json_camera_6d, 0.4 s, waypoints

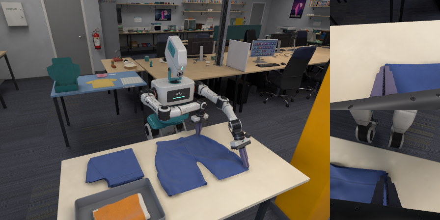R 259 188 1518, -1 89 46, 89 -21 41, 7. L 505 340 1203, 26 97 0, -86 23 -46, 3. Base. Camera 1635, 1 -89 -46
{"right": {"position": [0.259, 0.188, 1.518], "rotation": [-0.463, -0.412, 0.785, 0.886, -0.208, 0.414], "gripper": 0.007}, "left": {"position": [0.505, 0.340, 1.203], "rotation": [0.442, -0.113, -0.890, -0.859, 0.230, -0.457], "gripper": 0.003}, "base": [0.000, 0.000, 0.000]}

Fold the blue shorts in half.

{"right": {"position": [0.257, 0.189, 1.518], "rotation": [-0.463, -0.411, 0.785, 0.886, -0.209, 0.413], "gripper": 0.004}, "left": {"position": [0.504, 0.339, 1.201], "rotation": [0.443, -0.114, -0.889, -0.859, 0.231, -0.458], "gripper": 0.000}, "base": [0.000, 0.000, 0.000]}
